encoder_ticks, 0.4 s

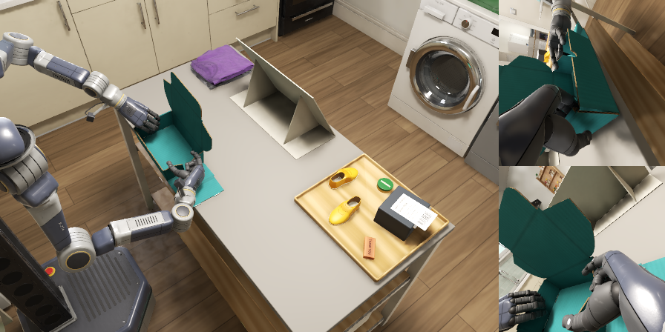R joints 65 14 -59 68 107 -60 -15, 502 -114 70, 3 100 -5, 100 -4 -3, 50, tips 17 2 125, 15 90 126, 6 44 74, -10 40 66, -21 39 60. L joints 54 66 -111 100 50 -29 -31, 492 100 56, 52 8 -85, -14 99 0, 15, tips 13 -32 124, 21 -62 126, 4 -61 125, -12 -63 123, -27 -65 109. Torso joints 601. Base. Camera 142 -994 1111, 38 53 -76, 81 -59 0
2784,2207,1372,2817,3262,1362,1875,50,17,2,125,15,90,126,6,44,74,-10,40,66,-21,39,60,2667,2802,780,3191,2621,1722,1697,15,13,-32,124,21,-62,126,4,-61,125,-12,-63,123,-27,-65,109,601,0,0,2048

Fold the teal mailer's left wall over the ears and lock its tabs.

2769,2212,1371,2792,3268,1369,1872,56,1,0,122,4,99,122,6,43,74,-10,40,66,-21,39,60,2669,2800,787,3192,2605,1712,1718,13,13,-32,124,21,-63,126,4,-58,124,-12,-54,119,-27,-62,109,599,0,0,2048
